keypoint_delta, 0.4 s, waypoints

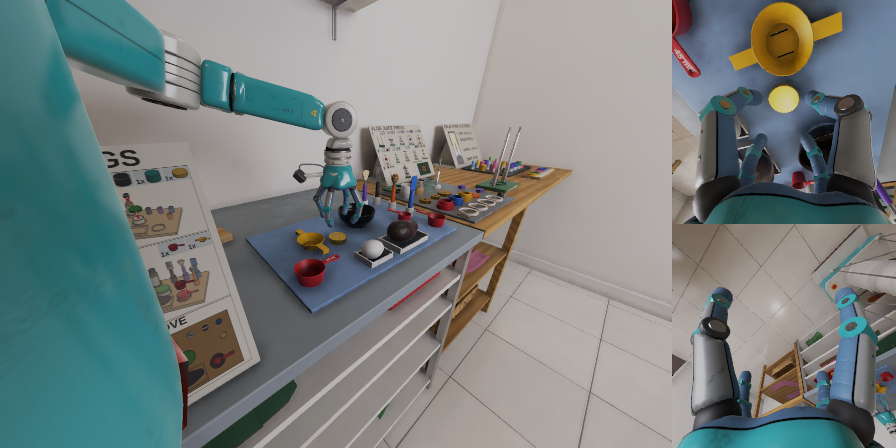R 505 -60 -174, 0 100 0, -64 0 77, 126, tips 0 -73 123, 72 0 123, 0 72 123, -72 0 123. L 5 215 505, 1 100 0, -91 1 42, 63, tips 0 38 123, 39 0 123, 0 -38 123, -38 0 123. Base. Head 50 25. Camera 292, 0 42 91, 100 0 0

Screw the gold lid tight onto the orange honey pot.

R500500500t500500500m500500500r500500500 L499555501499500486498501510t500500500i500500500m500500500r499500500 B500500500
